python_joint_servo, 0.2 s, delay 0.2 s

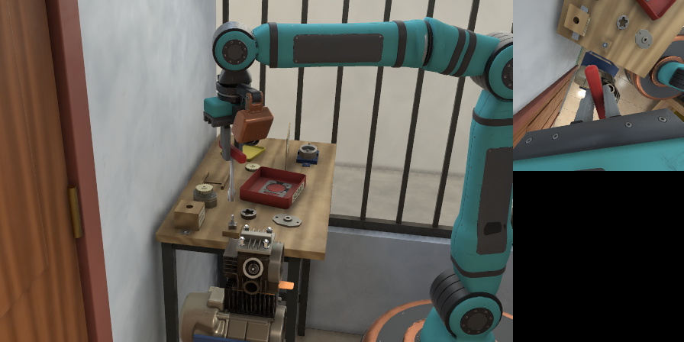R joints -5 -2 93 0 88 -115, 637 45 243, 1 -1 -100, -87 -50 0, 18. Base. Camera 590 1138 712, 0 -91 -42, -100 -1 3
arm.servo_j([-0.080, -0.036, 1.629, -0.006, 1.538, -2.015])
arm.gripper.move(0.018)
base.move(0.000, 0.000, 0.000)

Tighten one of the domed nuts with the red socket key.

arm.servo_j([-0.249, -0.135, 1.728, 0.001, 1.549, -2.326])
arm.gripper.move(0.000)
